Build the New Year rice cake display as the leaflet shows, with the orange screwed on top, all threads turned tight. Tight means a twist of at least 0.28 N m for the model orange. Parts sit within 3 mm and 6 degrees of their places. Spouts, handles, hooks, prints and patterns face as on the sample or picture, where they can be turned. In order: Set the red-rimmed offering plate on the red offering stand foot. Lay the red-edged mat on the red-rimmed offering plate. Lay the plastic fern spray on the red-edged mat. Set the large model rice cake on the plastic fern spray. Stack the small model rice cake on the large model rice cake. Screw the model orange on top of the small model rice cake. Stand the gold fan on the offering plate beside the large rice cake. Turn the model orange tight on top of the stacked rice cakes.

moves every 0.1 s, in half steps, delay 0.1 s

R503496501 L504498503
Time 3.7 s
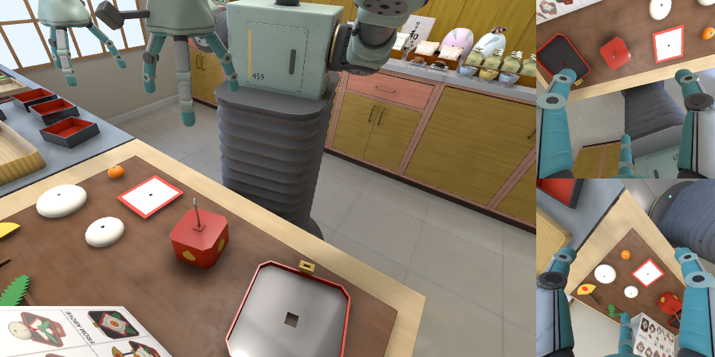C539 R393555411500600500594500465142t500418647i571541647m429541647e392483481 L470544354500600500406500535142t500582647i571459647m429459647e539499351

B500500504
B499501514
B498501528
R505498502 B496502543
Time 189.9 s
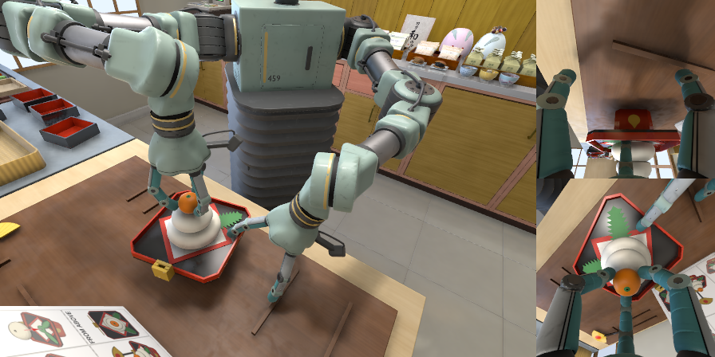C539 R467589337500600500465500406038t500475647i525514647m477514647e405525370 L504615328464592513514519403142t500582647i571459647m428459647e572554373

R501498502500648500500t500526487i470483480
R501496502499648498500i470484482
R501496502499648498500m529482481
R501496502500648500500
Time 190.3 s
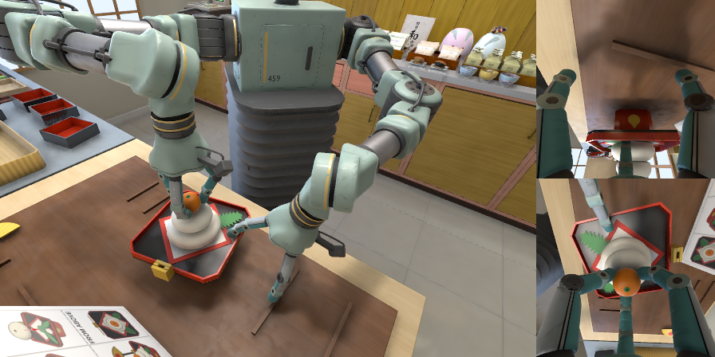C539 R467589337500600500408500461033t500476646i523513646m480512646e405528370 L504615328464592513514519403142t500582647i571459647m428459646e572554374

R501496502500648500500 Lm506502502
R501496502500650500500t500528485i467482478m532480477
R502496504500650500500t500531482i464480474m536478472
R500496504500650500500t500534479i461478469m539476468
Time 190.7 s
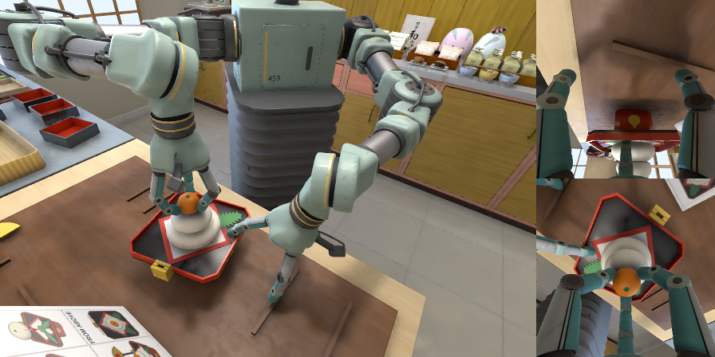C539 R467589337501600500409501541033t500476646i523513646m480512646e404532369 L504615328464592513515519403142t500582647i571459647m428459646e572554374

R500496504500648500500i461478470
R500494504500648500500 Lm506502503
R502494504500648500500 Lm507502503
R502494504500648500500
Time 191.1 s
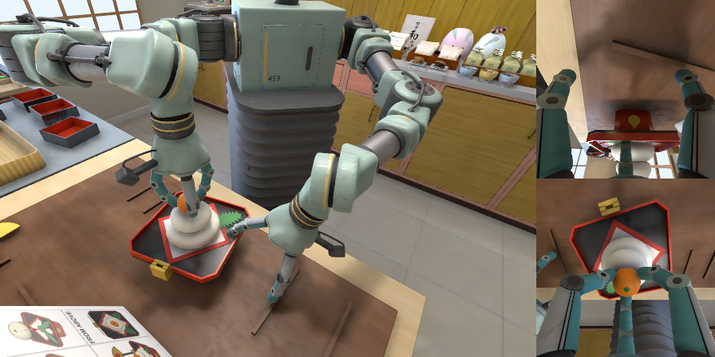C539 R467589337501600500469500595033t500476646i523513646m480512646e404536369 L504615328464592513515519403142t500582647i571459647m428459646e572554373

R502494504500648500500t500531482i463480473m536477472
R502494504500648500500t500526487i469483480m530480479
R502494504500648500500t500524488i471484482m528481481e506518495
R503496503500648500500
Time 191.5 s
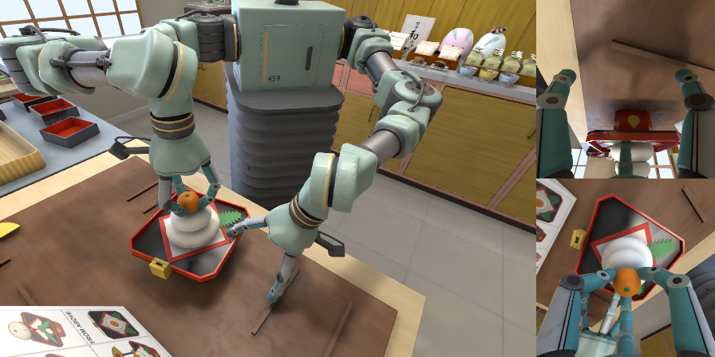C539 R467589337500600500548500587033t500476646i523513646m480512646e405540369 L504615328464592513515519403142t500582647i571459647m428458647e572554373

R503496503500648500500
R503496503499648498500
R503496503499648498500t500526486i469483480m530481479 Lm507503502
R503496503501646497500t500529484i465481476m534479475
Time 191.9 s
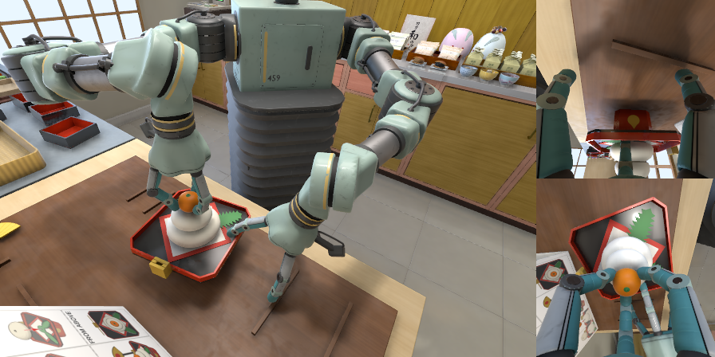C539 R467589337500600500597500524033t500476646i523513646m480512646e405543368 L504615328464592513515519403142t500582647i571459647m429459647e572553374

R503496503502632499500t500532481i462479472m537477471
R503496503502612499500t500533480i461478470m538476469
R503496503500574500500
hold
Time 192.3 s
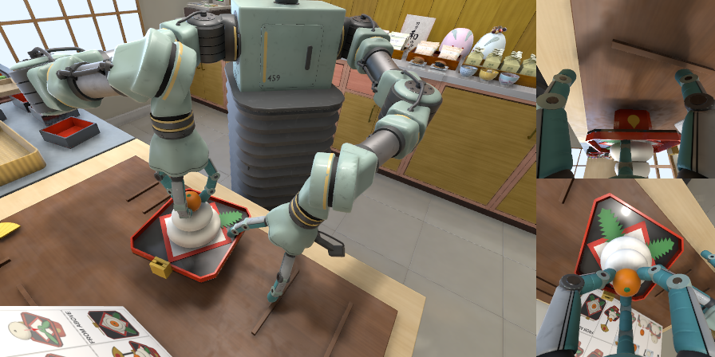C539 R467589337500600500587500451033t500477645i523513646m480512646e406548367 L504615328464592513514519403142t500582647i571459647m430459647e572553374

Lm505502502
R503496501499504498500 L502500504
hold
hold
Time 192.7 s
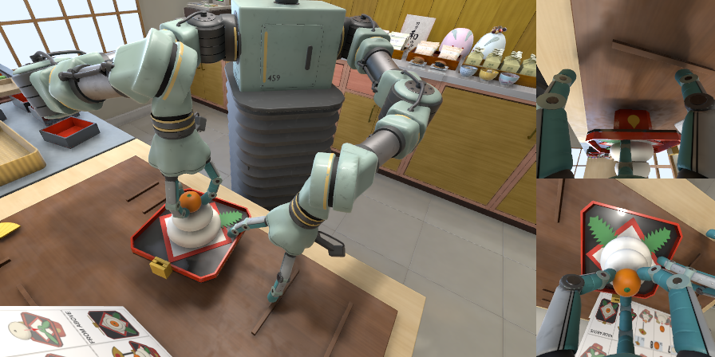C539 R467589337500600500577500436033t500477645i523513646m480512646e407549367 L504615328464592513515519403142t500582647i571459647m430459647e572553374

hold
R502494504t500518492i478487488m522486488
R501494506t500499500i499500500m501500500 Lm504502502
Rt500499500i501501500m499501500
R501494506t500498500i502501500m498501500
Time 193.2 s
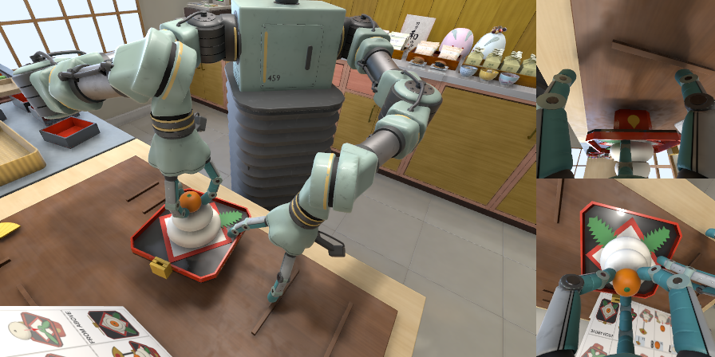C539 R467589337500600500577500436035t500475646i523513646m479512646e407549367 L504615328464592513514519403142t500582647i571459647m430459647e572554374

Rt500498499i503502499m498502499
R502496504500494500500t500494500i506503500m494504500
R502496504500468500500t500493500i504502500m492505499 Lm505503503
R501498502501436502500i503502501m494503500
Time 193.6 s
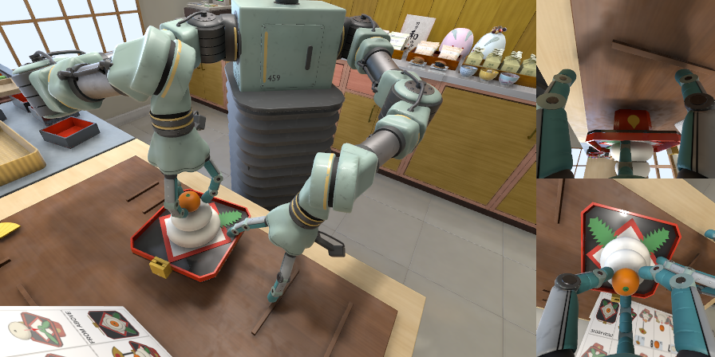C539 R467589337501600500577499436043t500471646i527515646m475515646e406549368 L504615328464592513514519403142t500582647i571459647m429459646e572554374

R501498502498400501500
R501498502498372501500m500500501
R502496504498356501500
R502496504501350502500
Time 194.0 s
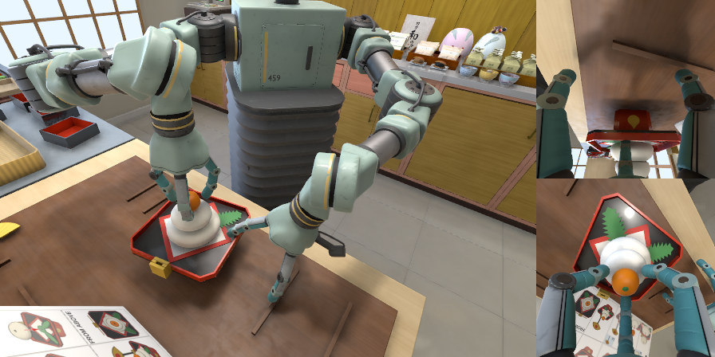C539 R467589337500600500597499477053t500465646i530517647m470518646e405546368 L504615328464592513514519403142t500582647i571459647m428458647e572553374

R502496504501348502500t500500501
R501498502501348502500 Lm506504502
R501498502500348500500
R501498502500348500500
